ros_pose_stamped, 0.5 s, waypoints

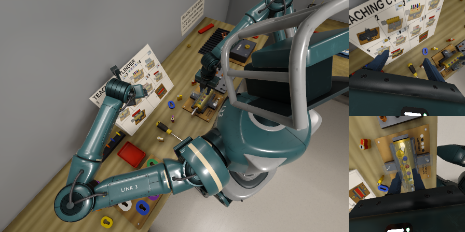R 347 -101 121, 0 -1 -100, -94 -33 0, 28. L 438 237 281, 47 -23 -85, -43 -90 0, 90. Base. Camera -1 299 823, 41 -23 -88, -59 -81 -7
right_pose: {position: {x: 0.3466, y: -0.1012, z: 0.1212}, orientation: {x: 0.817, y: -0.577, z: 0.003, w: 0.002}}
right_gripper: {position: 0.0279}
left_pose: {position: {x: 0.4381, y: 0.2374, z: 0.2808}, orientation: {x: 0.939, y: -0.211, z: 0.266, w: 0.061}}
left_gripper: {position: 0.0900}
base: {forward: 0.0000, left: 0.0000, turn_left: 0.000}

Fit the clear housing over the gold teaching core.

right_pose: {position: {x: 0.3467, y: -0.1014, z: 0.1096}, orientation: {x: 0.817, y: -0.577, z: 0.003, w: 0.002}}
right_gripper: {position: 0.0003}
left_pose: {position: {x: 0.4376, y: 0.2375, z: 0.2810}, orientation: {x: 0.938, y: -0.211, z: 0.266, w: 0.061}}
